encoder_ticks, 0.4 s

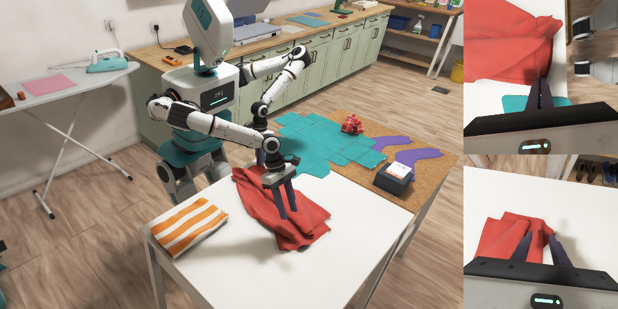R joints 114 21 -125 75 -84 55 56, 668 -162 274, 46 -2 -89, -6 -100 0, 45. L joints 120 23 -128 132 83 -51 16, 345 82 184, 18 -8 -98, -98 -1 -18, 3. Torso joints 322. Base. Camera 1058 -896 1099, -55 60 -59, 72 69 3
3344,2288,621,2904,1092,2673,2690,45,3416,2310,594,3546,2989,1462,2226,3,322,0,0,2048

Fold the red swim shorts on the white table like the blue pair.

3279,2326,632,2855,1061,2635,2657,45,3415,2310,594,3545,2992,1462,2223,0,322,0,0,2048
